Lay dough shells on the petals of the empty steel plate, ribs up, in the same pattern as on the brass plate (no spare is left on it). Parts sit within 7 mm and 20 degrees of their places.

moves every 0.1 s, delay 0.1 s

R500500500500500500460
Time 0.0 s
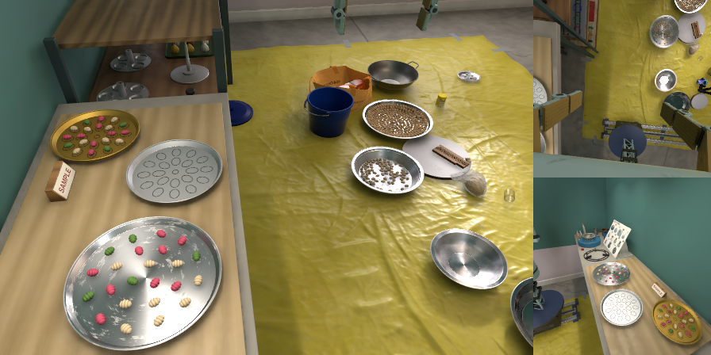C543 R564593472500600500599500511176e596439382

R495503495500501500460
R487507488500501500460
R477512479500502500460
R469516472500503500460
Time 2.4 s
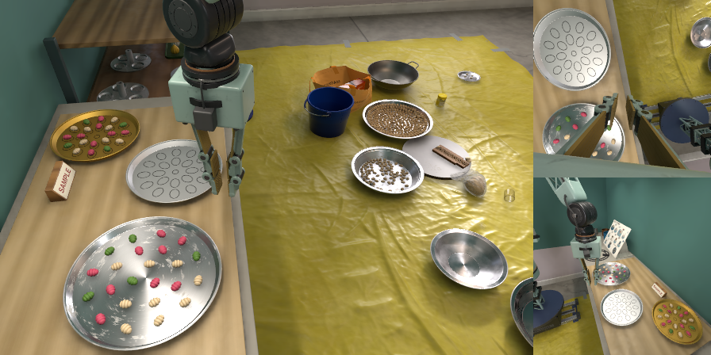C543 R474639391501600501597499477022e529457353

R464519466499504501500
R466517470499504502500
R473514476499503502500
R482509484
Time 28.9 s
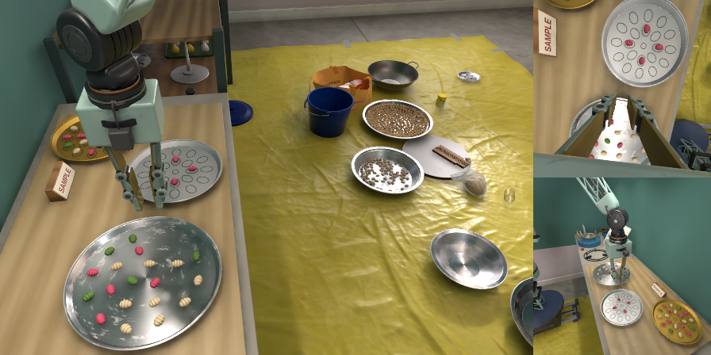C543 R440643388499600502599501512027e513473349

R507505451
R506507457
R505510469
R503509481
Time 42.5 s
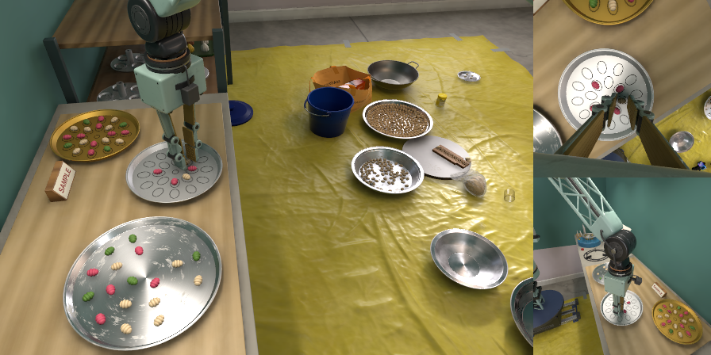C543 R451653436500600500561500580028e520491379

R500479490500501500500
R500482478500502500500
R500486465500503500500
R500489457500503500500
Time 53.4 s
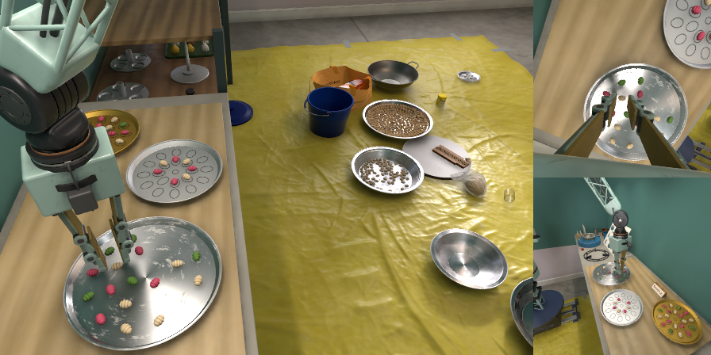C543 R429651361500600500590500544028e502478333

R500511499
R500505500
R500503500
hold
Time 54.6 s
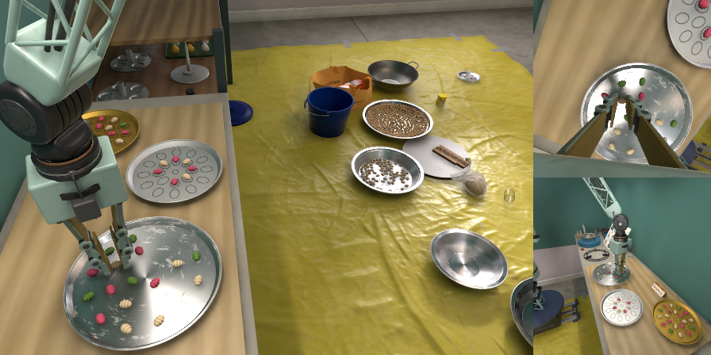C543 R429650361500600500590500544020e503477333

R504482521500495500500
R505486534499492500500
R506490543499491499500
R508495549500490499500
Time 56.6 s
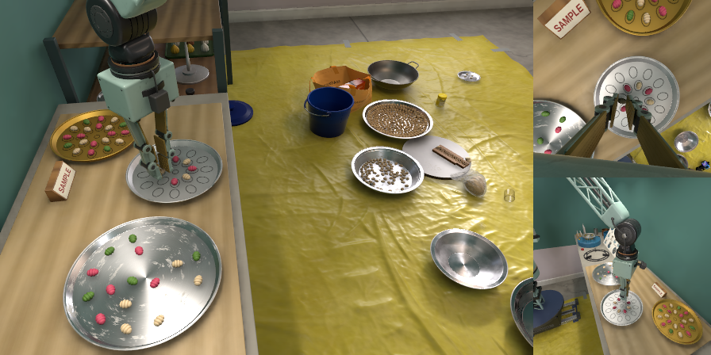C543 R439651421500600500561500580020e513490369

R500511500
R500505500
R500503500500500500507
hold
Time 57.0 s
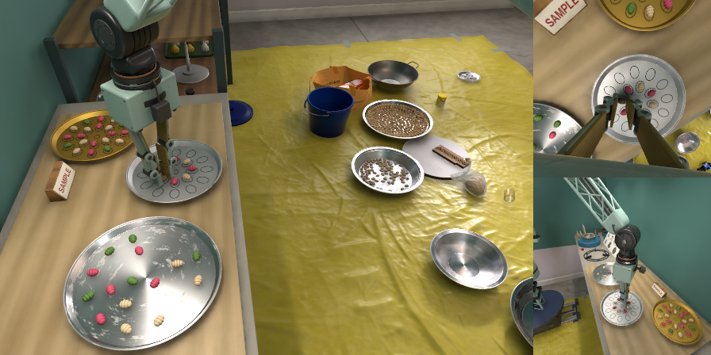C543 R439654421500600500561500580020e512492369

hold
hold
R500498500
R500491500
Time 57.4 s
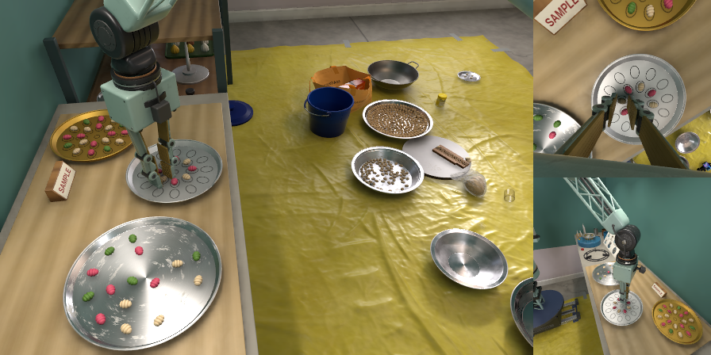C543 R439654421500600500561500580027e512492369

R499483498500500500494
R498480489500502500500
R497482478500504500500
R496486465500506500500
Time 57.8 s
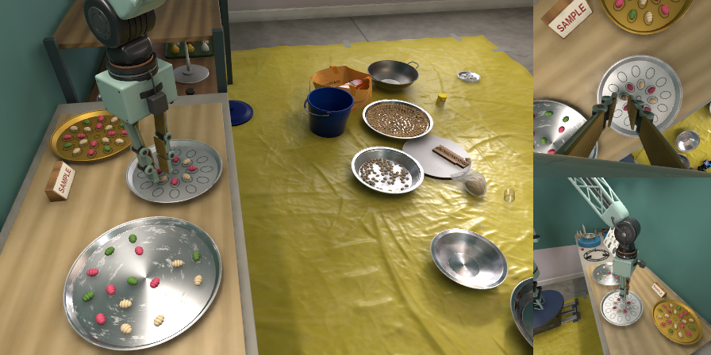C543 R439647418500600500562500578023e513488367

R495489457499507500500
R494495451499507499500
R494497450499508499500
R493499449499508499500
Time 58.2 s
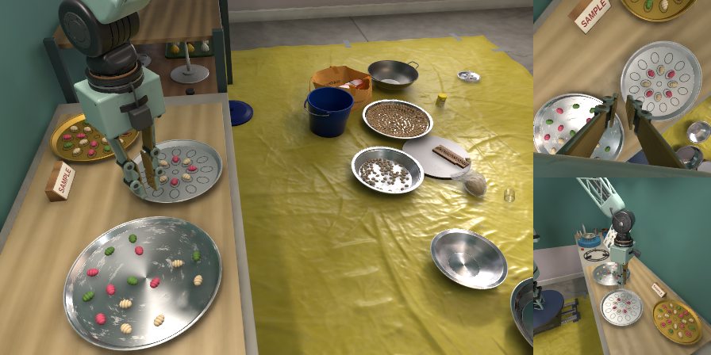C543 R436643399499600501570500571021e512479356

R494499449499508499500
R493500449499508500500
R493500449499508500500
R494501449499508500500
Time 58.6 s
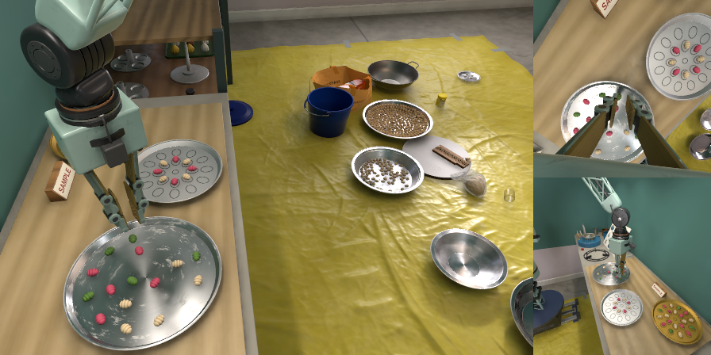C543 R433643376499600501578500562021e509474343

R494503449498508499500
R494505453498507499500
R495507459499506500500
R497509470499505500500
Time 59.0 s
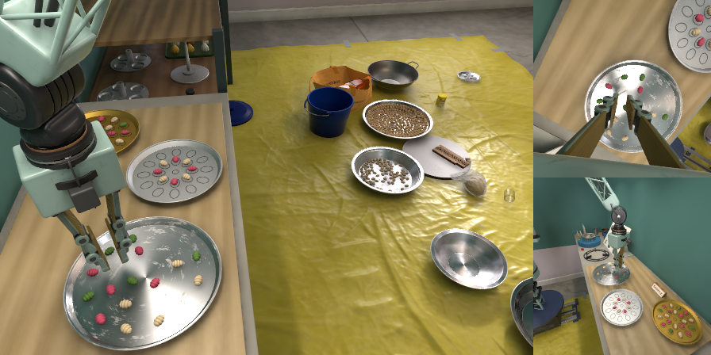C543 R430645353500600501586499552021e504472328

R497508481
R498505492498501500500
hold
hold
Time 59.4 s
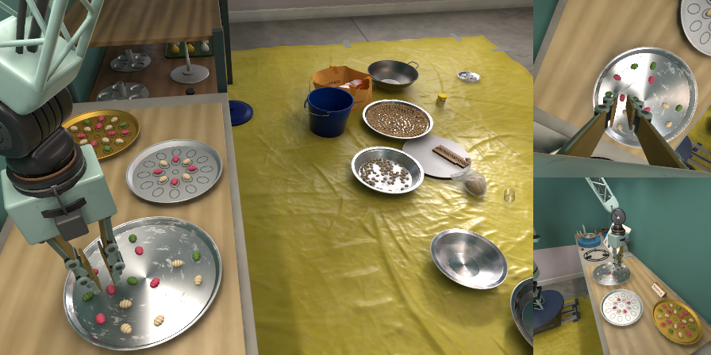C543 R429647348500600501587499549021e503473325

hold
R501509500
R501517500
R500517500
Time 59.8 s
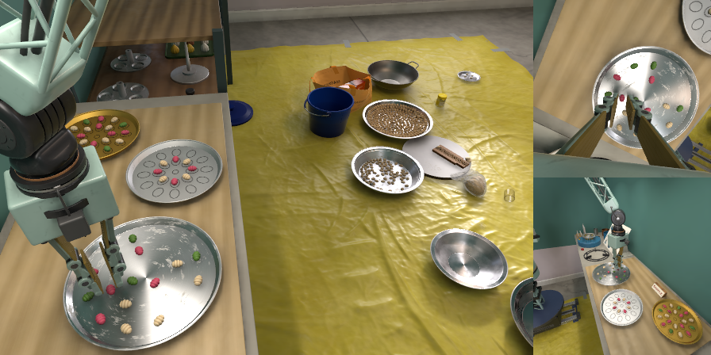C543 R430651348500600500587500549021e501475326

R500510500
R500505500
R500504500
hold
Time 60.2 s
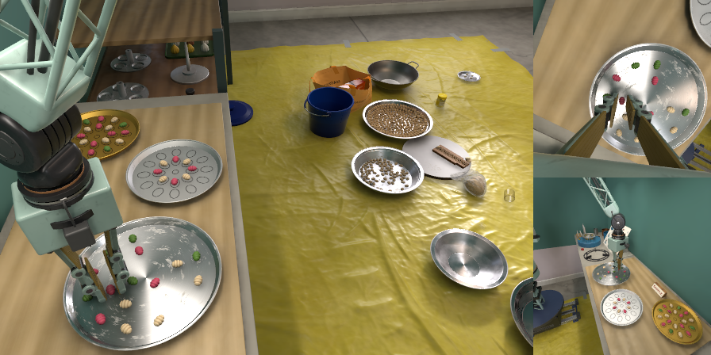C543 R430654348500600500587500549021e500477326

R500500500500500500493
hold
hold
hold
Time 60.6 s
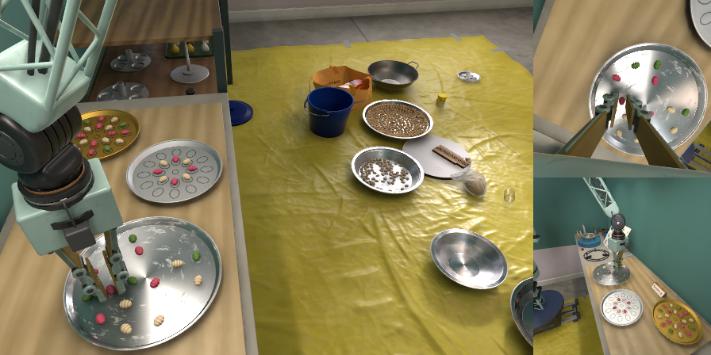C543 R430654348500600500587500549014e500478326

R500498500
R500491500
R501483502500501500500
R504480511500502500500
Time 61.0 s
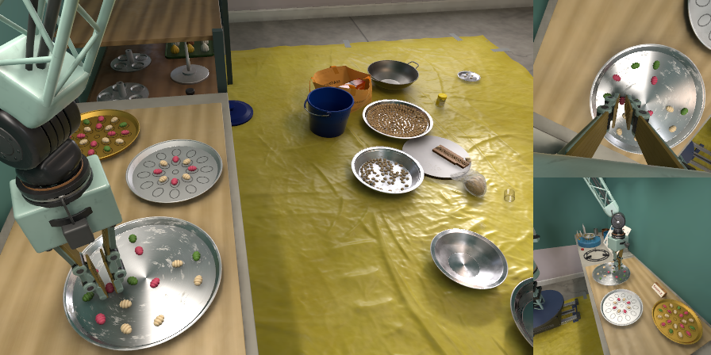C543 R430652348500600500587500549014e501477326

R506481523500504500500
R510486535500506500500
R512490544500508500500
R514495549500509500500
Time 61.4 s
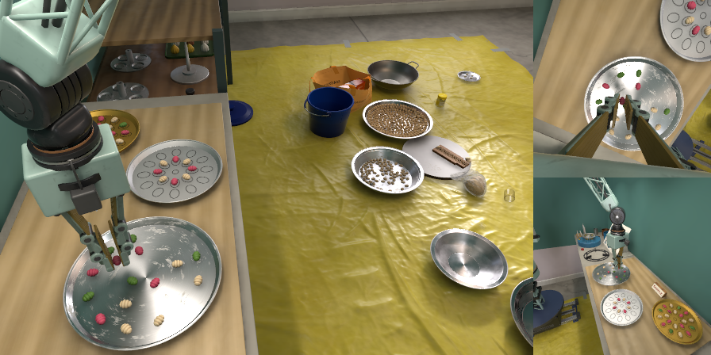C543 R434644362500600500591500541014e507471334

R514497551500509500500
R514499552500509499500
R514500552501509499500
R515502552501509500500
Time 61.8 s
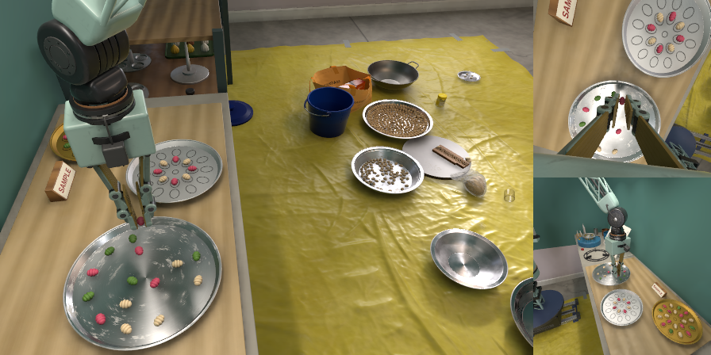C543 R439643382500600499595500530014e511472344

R515503551501508500500
R514505548501508500500
R511507541502507500500
R508509529502505500500
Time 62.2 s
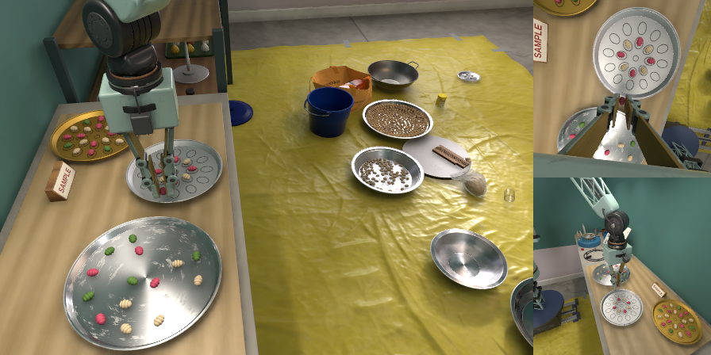C543 R446645405500600499599500516014e516477360

R505509519502503500500
R502505509502502500500
hold
R500500499501500500500
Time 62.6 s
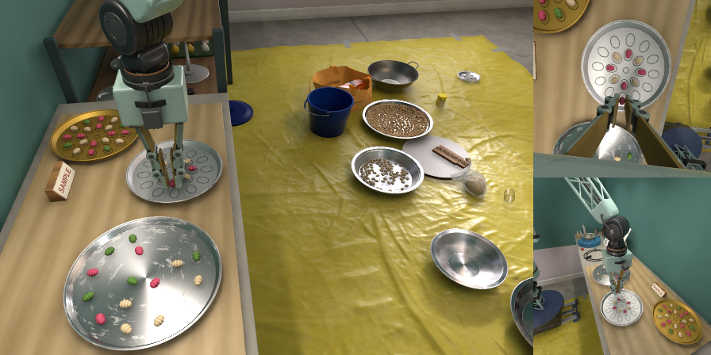C543 R447648410500600499599500513014e517480364

R500500499
hold
R500501500
R501508500
R501515499
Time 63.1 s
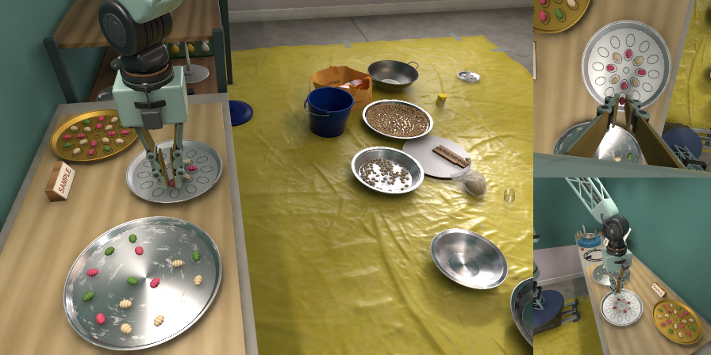C543 R447648410500600500599500513014e517479363

R500516499
R500511500
R500506501
R500503500500500500507
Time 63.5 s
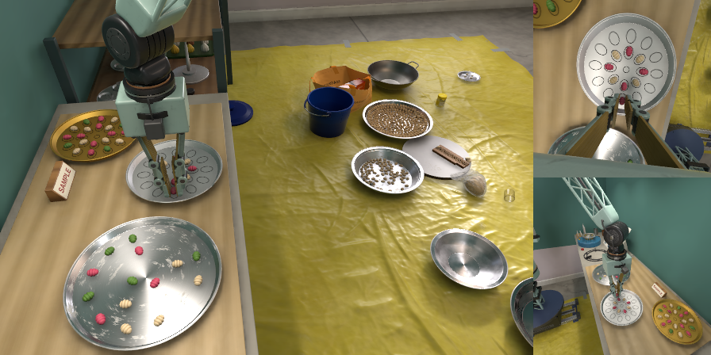C543 R448653410500600500599500513014e515483365

hold
hold
hold
R500498500
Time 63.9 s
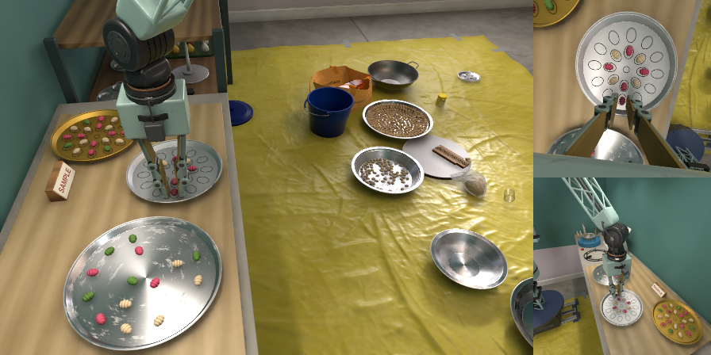C543 R448654410500600500599500513021e514484365

R500491500
R499483499
R496480491500498500500
R492482481500496500500
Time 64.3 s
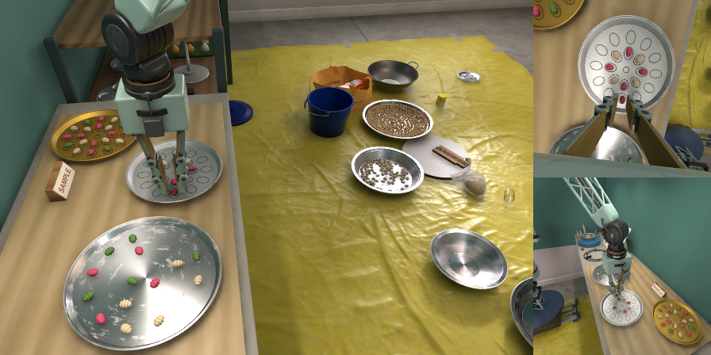C543 R447649410500600500599500513021e516479363

R487486471500494500500
R483489464500493499500
R481496459500493499500
R480500457500492500500
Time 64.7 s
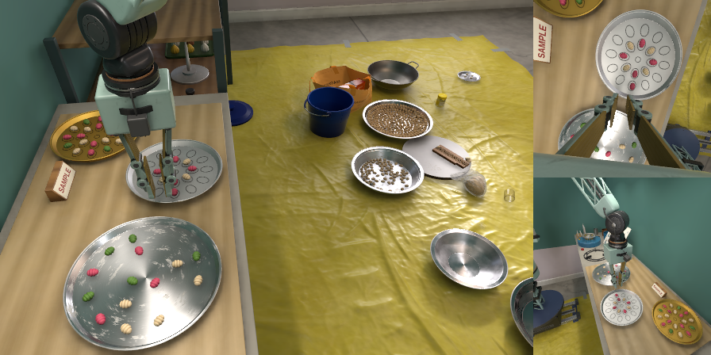C543 R441644396500600500597500522021e513475352

R482504460499492500500
R485507466499494500500
R489509475499496500500
R493508484499497500500
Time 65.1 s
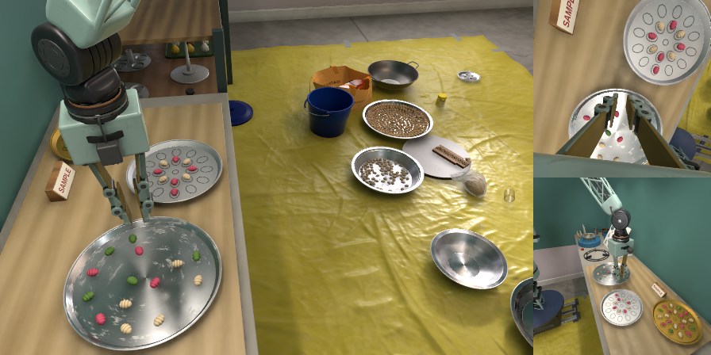C543 R434646380500600501595499532021e507477343

R497506493
R499502498
R500500500499500501500
hold
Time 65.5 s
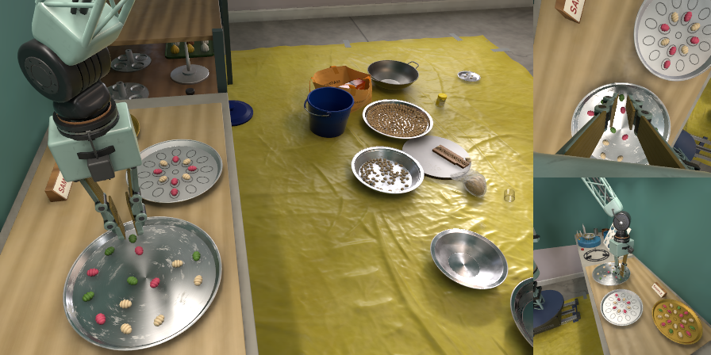C543 R432647377501600500594499534021e506478343

R500500500
R500501500
R500508500500498500500
R500516499500497500500
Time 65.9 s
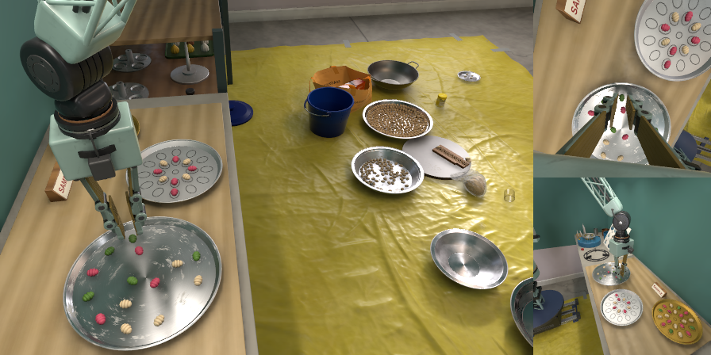C543 R433648377500600500594500534021e506478343

R500516499
R500510500
R500505500
R500503500
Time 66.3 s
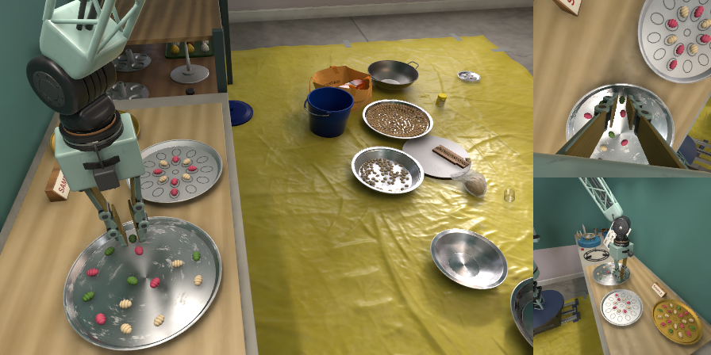C543 R433653377500600500593500537021e504481344

hold
R500500500500500500492
hold
hold
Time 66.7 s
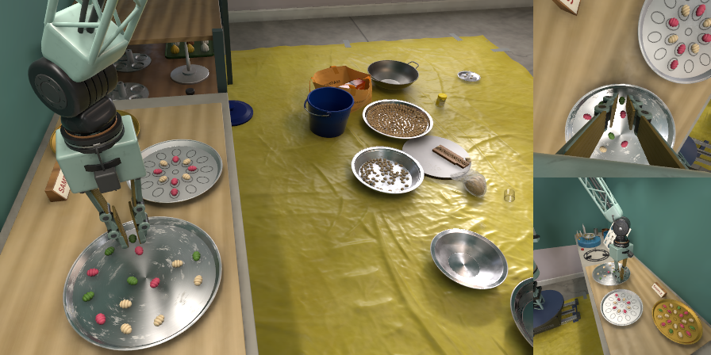C543 R433654377500600500593500537021e504482344

hold
R500499500
R500491500
R501483501
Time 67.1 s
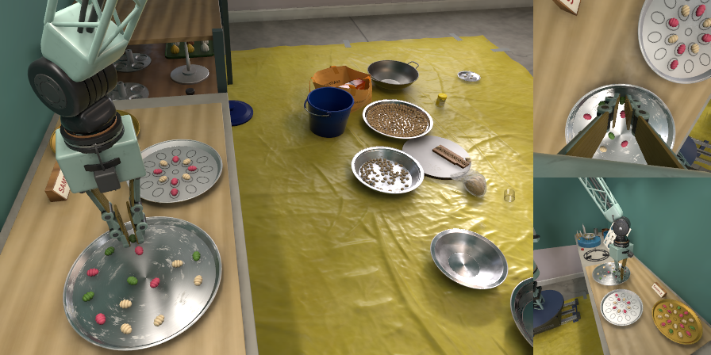C543 R433654377500600500593500537013e504482344

R505479508500498500500
R510481517500496500500
R517486526500494500500
R521490532500493500500
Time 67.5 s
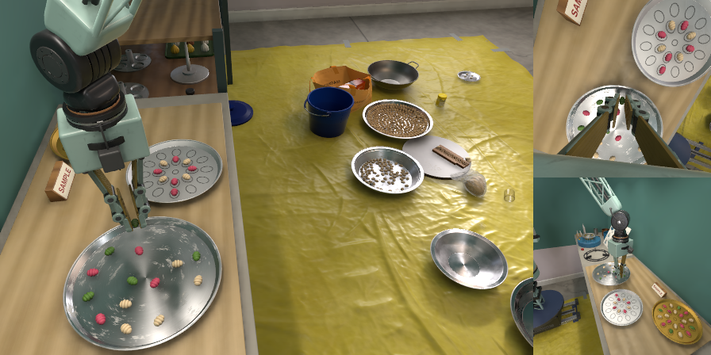C543 R436645382500600500591500540013e508476345

R522494536500493500500
R524497537500492499500
R525501537500492499500
R524503537500492499500
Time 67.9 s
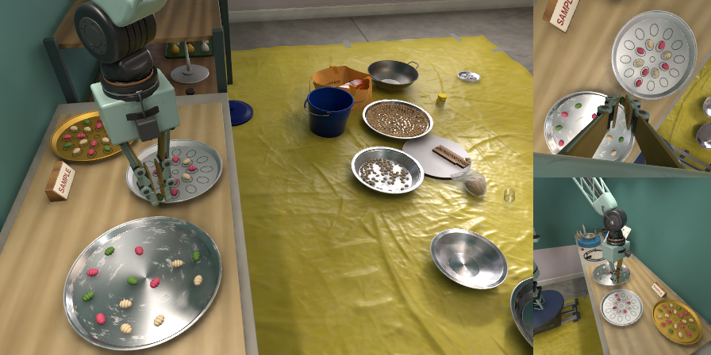C543 R446643397500600500586501551013e515473354

R522505534500493499500
R519507530501494500500
R514508523501495500500
R509508514
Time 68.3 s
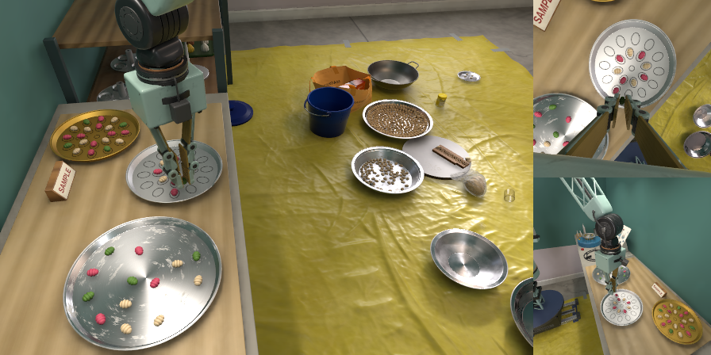C543 R455646412499600499580501560013e521475366

R504506506501499499500
hold
R500499500
hold
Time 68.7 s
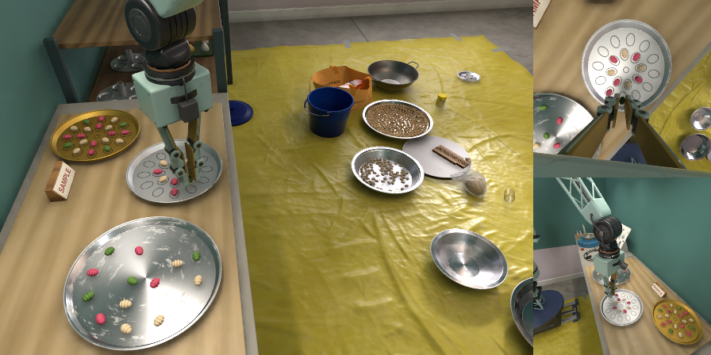C543 R456647414500600499579500561013e521476367

R500502500
R499508500
R499515501
R499515500
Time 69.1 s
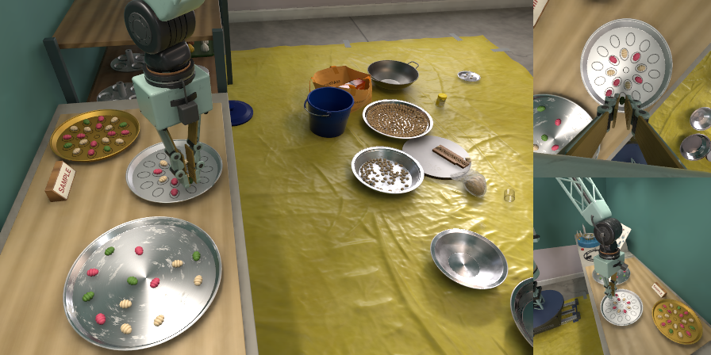C543 R456650414500600500579500561013e521477367

R499510500
R500505500
R500504501501500500508
hold
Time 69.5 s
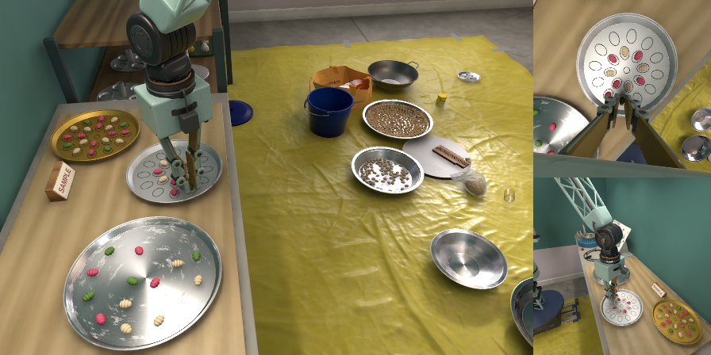C543 R456654414500600500579500561014e519481368

hold
hold
R500498500
R500491500
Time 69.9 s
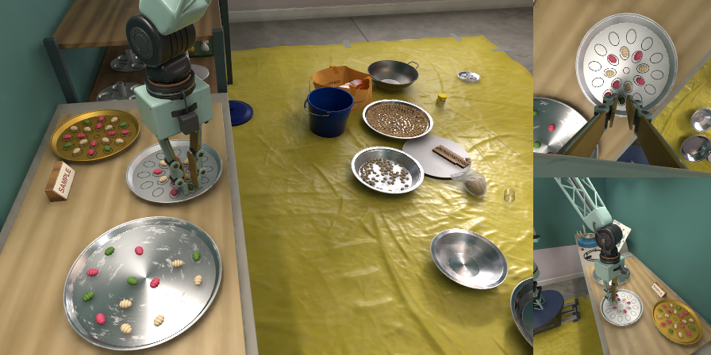C543 R456654414500600500579499561022e519481368

R500483498500499500500
R498480489500496500500
R495481478499492500500
R491486465499488500500
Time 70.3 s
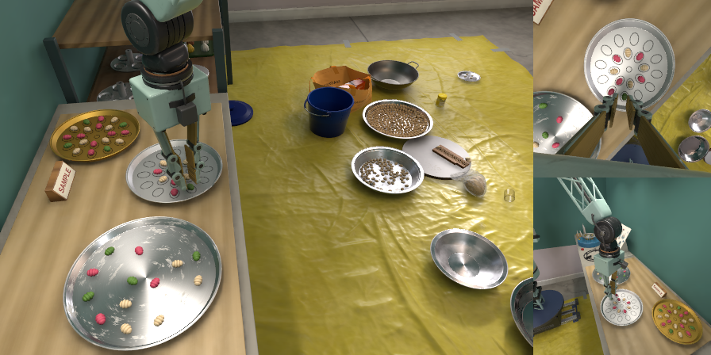C543 R455646409500600500575500566022e520475363

R489489456500485500500
R488494450500484499500
R488498449500483499500
R487500449499482500500
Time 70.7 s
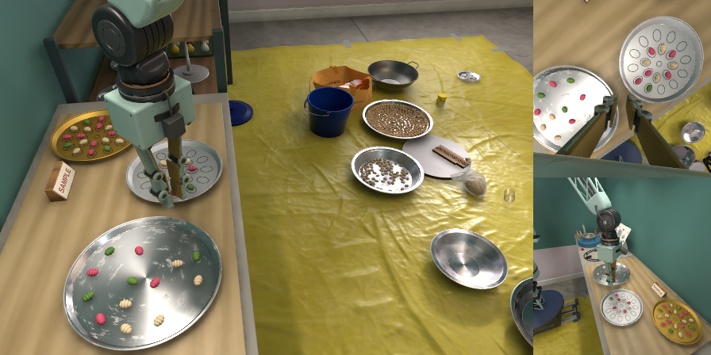C543 R450643389500600501557499582022e517469350

R487499449499482500500
R488500449499483500500
R488500448498483500500
R488501449498482500500
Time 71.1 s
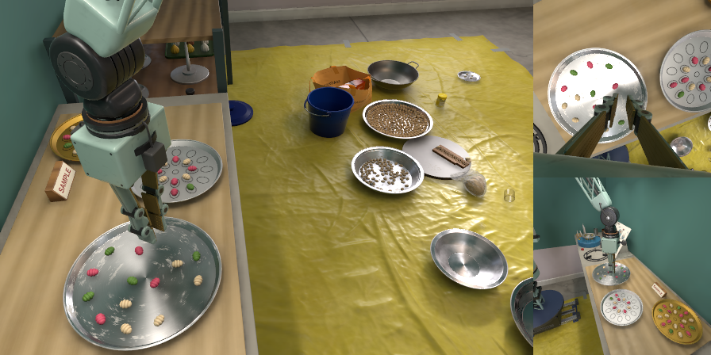C543 R445643369500600501537499593022e513467340

R487502450499483500500
R489505453499484499500
R490507458498486499500
R493509470498490500500
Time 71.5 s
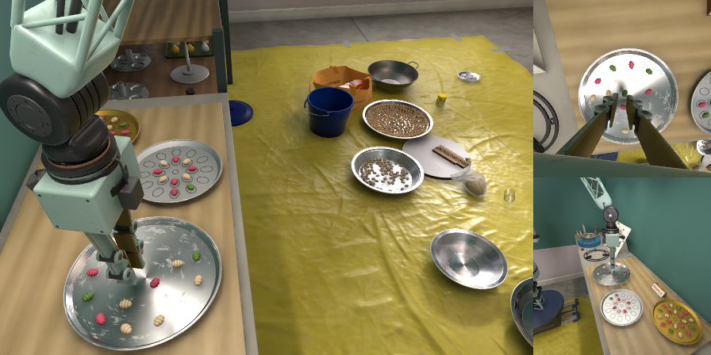C543 R440645348500600501512498599022e509466326

R496508481499494501500
R498505492499497501500
R499502498
hold
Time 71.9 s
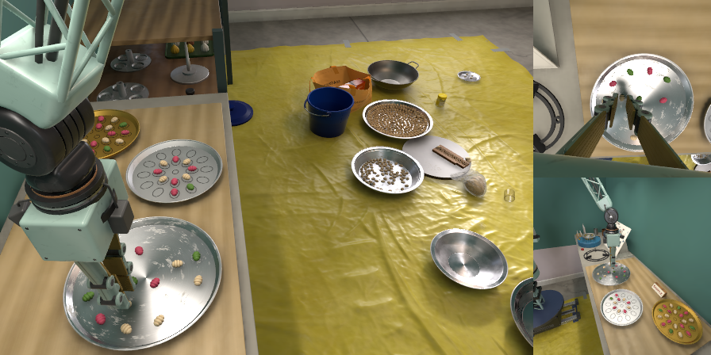C543 R438647341500600501504499600022e506468321

R500500500499500500500
hold
R500501500
R500508500500498500500
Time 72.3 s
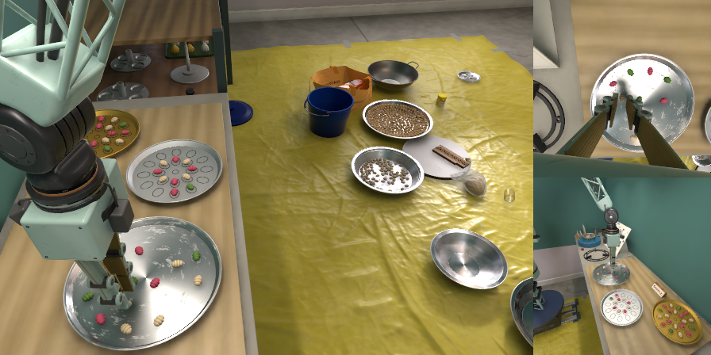C543 R438648341500600500504500600022e506468321

R500515499500496500500
R500516499500496500500
R500511500
R500505500
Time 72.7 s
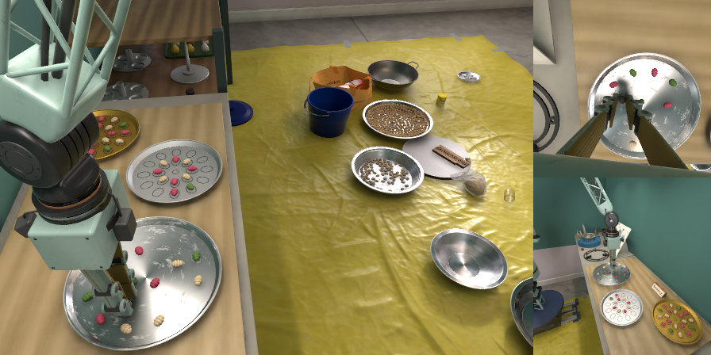C543 R438653341500600500499500600022e503471322

R500503500
hold
R500501500500500500492
R500500500
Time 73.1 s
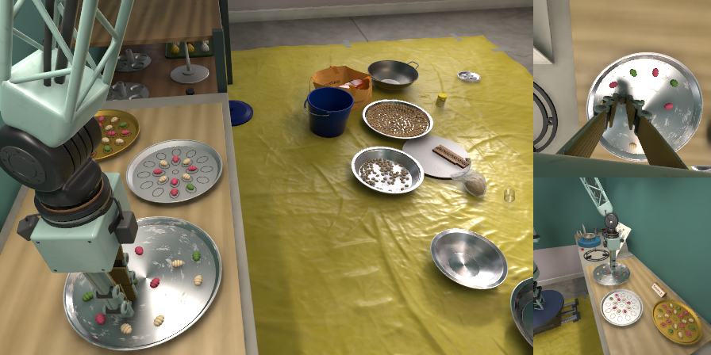C543 R438654341500600500499500600021e502472322

hold
hold
R500499500
R500491500
R501483502
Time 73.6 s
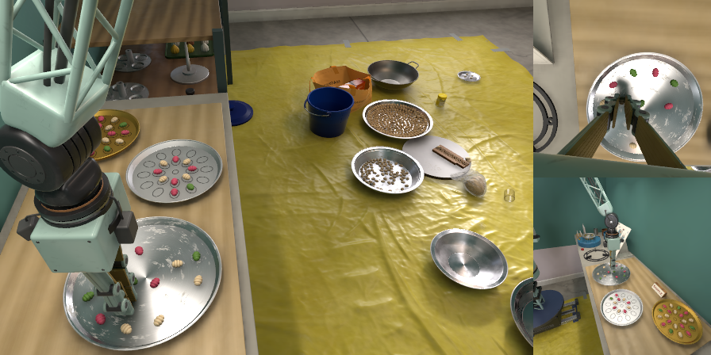C543 R438654341500600500499500600014e503472322

R503479510500502500500
R506481521500503500500
R510486534499505500500
R512490542499506500500
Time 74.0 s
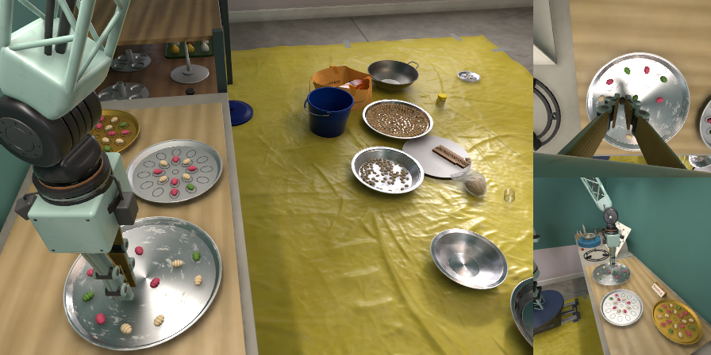C543 R440645347500600500502500600014e509466327

R513495548500507500500
R514498549501507499500
R515499549501507499500
R514500549501507500500
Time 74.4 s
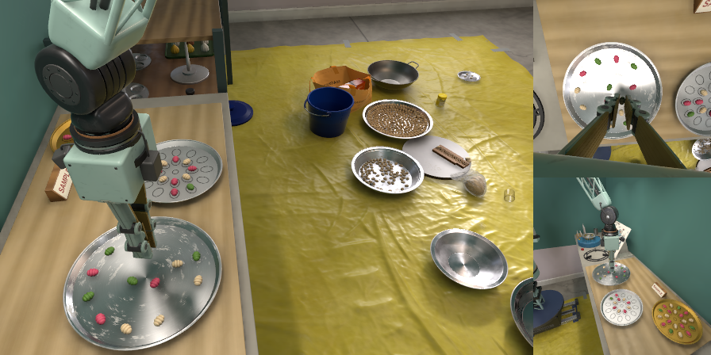C543 R446643368500600499512501599014e514466340

R514500550501507500500
R514500550501507500500
R514500549501507500500
R514500549501507500500
